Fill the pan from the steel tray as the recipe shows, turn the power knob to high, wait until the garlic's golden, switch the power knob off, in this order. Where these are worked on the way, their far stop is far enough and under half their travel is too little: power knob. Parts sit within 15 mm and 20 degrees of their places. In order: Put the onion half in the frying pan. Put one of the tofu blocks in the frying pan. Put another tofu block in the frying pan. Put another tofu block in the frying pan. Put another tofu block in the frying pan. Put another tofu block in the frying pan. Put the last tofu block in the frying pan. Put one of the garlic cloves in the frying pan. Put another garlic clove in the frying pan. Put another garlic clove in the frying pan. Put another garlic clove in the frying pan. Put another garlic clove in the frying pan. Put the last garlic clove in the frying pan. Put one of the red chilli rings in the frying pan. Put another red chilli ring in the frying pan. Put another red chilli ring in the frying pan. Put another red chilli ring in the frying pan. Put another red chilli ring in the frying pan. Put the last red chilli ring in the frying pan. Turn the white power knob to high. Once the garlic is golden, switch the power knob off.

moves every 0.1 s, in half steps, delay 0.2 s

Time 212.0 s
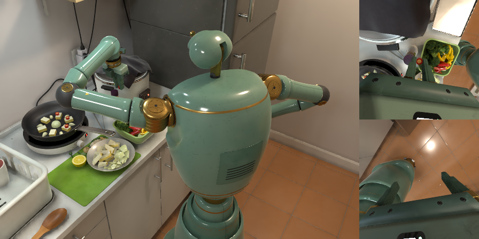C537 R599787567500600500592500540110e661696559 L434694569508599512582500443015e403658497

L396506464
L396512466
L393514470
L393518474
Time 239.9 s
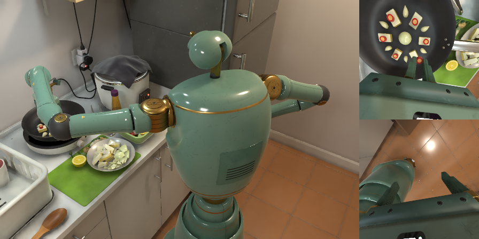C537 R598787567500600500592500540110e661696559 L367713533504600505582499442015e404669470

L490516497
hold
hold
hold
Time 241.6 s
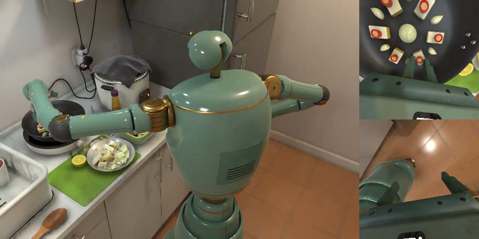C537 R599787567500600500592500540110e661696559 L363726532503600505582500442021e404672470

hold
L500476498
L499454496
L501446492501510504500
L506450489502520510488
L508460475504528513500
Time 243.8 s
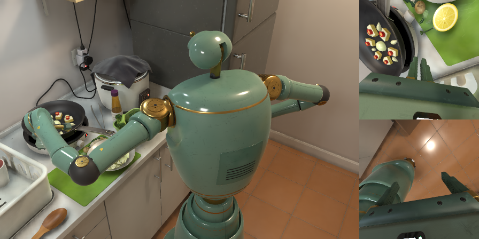C537 R599787567500600500592500540110e661696559 L374722503489590542497542409009e430681428

L540528528516534502500
L540526530516534502500
L538522530514532502500
L530516527512526500500
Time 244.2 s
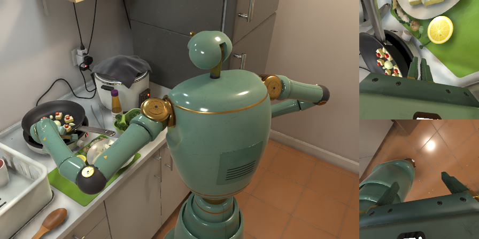C537 R599787567500600500592500540110e661696560 L382729508499584554474552419009e434688427

L525514524510522500500
L517512519508518499500e494518511
L512508512506512499500
L507504505
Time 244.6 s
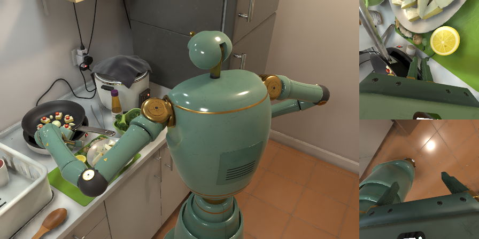C537 R599787567500600500592500540110e661696560 L389733514510579560458558431009e434692428

L502502502500502500500
L500500500
hold
hold
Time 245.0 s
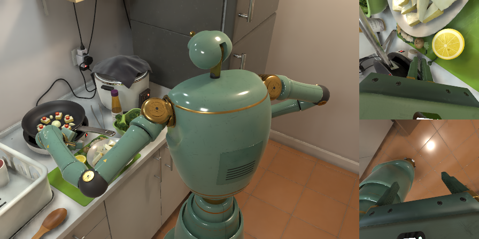C537 R599787567500600500592500540110e661696559 L391734516514577562454560435009e433694429

hold
L505510507
L510520514
L510522516
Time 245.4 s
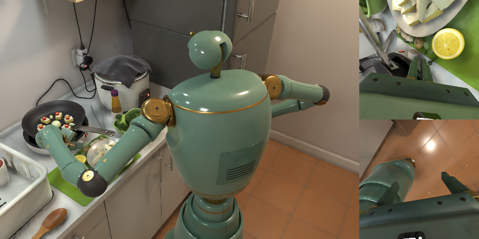C537 R599787567500600500592500540110e661696559 L391734516514578561454560435009e433694429

L504516513
L501508508
hold
L502500500
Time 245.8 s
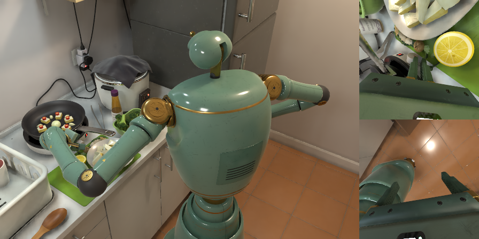C537 R598787567500600500592500540110e661696559 L393738519514578561454560435009e433695430

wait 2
L500502500
L502504502
L501504504
L501504504
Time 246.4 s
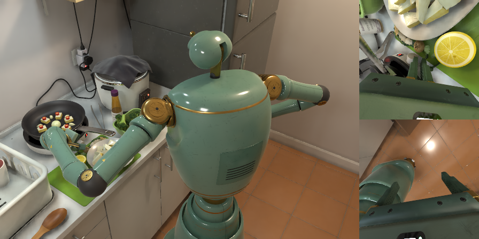C537 R599787567500600500592500540110e661696559 L393739519514578561454560435009e432695430

L502504502
L500500500
hold
hold
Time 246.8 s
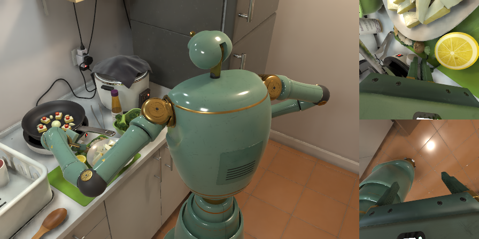C537 R599787567500600500592500540110e661696559 L393740520514578562454560435009e432695431

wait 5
L502498502
L503496505
L503496507
L505494509
L506492511
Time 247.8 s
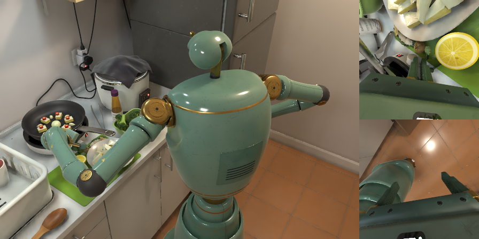C537 R598787567500600500592500540110e661696559 L393739520514578561454560435008e432695431

L508492513
L506492511
L506494511
L506494511
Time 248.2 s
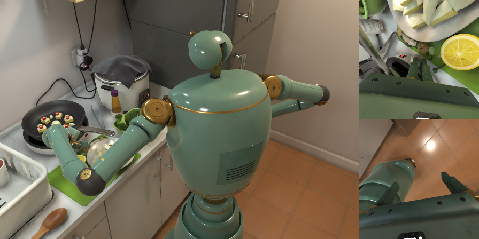C537 R599787567500600501592500540110e661696559 L394738522514578561454560435009e431694431

L508492511
L508492511
L508492511
L508492511
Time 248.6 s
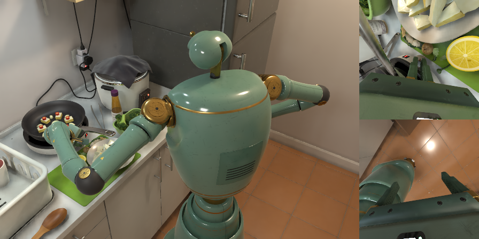C537 R598787567500600500592500540110e661696559 L396736524514578561454560435009e431693431

L506494511
L505496509
L503498507
L503498505
